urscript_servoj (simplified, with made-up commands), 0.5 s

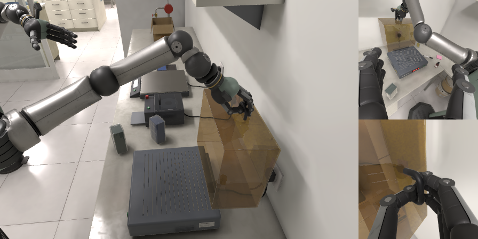R joints 98 1 62 61 74 -17 -101, 693 -645 408, 48 -52 -71, 51 -49 70, 0, tips 0 -1 140, 23 -3 142, 0 10 147, -23 1 143. L joints 95 56 -47 126 -47 29 -149, 410 10 567, 9 -94 -32, -98 -15 15, 126, tips 0 76 145, 23 -74 147, 0 -74 147, -23 -74 147. Torso joints 920. Camera 40 -938 878, 59 54 -60, 66 -75 -2
right: servoj([1.7099, 0.0098, 1.0809, 1.0666, 1.2881, -0.2963, -1.7627])
right: rq_move(255)
right: set_thumb([0.000, -0.001, 0.140])
right: set_index([0.023, -0.003, 0.142])
right: set_middle([0.000, 0.010, 0.147])
right: set_ring([-0.023, 0.001, 0.143])
left: servoj([1.6560, 0.9749, -0.8168, 2.1930, -0.8212, 0.5071, -2.6061])
left: rq_move(0)
left: set_thumb([0.000, 0.076, 0.145])
left: set_index([0.023, -0.074, 0.147])
left: set_middle([0.000, -0.074, 0.147])
left: set_ring([-0.023, -0.074, 0.147])
set_torso([0.920])

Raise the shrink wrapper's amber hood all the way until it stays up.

right: servoj([1.7530, 0.1189, 1.1300, 0.8586, 1.2426, -0.2750, -1.6808])
right: set_thumb([0.000, -0.003, 0.140])
right: set_index([0.023, 0.000, 0.142])
right: set_middle([0.000, 0.011, 0.146])
right: set_ring([-0.023, 0.005, 0.143])
left: servoj([1.6551, 0.9750, -0.8171, 2.1936, -0.8209, 0.5070, -2.6070])
